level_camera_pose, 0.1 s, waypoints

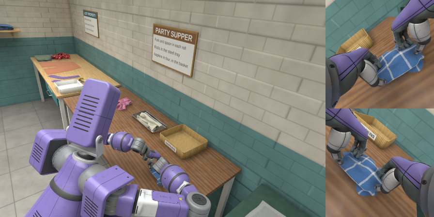R 95 909 844, -3 100 4, 63 -1 77, 22, tips 15 29 124, 21 67 125, 4 65 125, -12 61 121. L 16 909 936, 4 100 -3, -85 1 -52, 38, tips 15 -20 125, 21 -73 125, 4 -74 125, -13 -74 122. Base. Camera 937, 3 46 89, 100 -7 0
R524727461497600504563499577022t500500500i500500500m500500500r500500500 L504727484504600497415501448038t500500500i500500500m500500500r500500500 B500500500

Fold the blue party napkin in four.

R524722461498600504563498577022t500500499i500501500 L504722484504600497415501448039t500501500i500501500
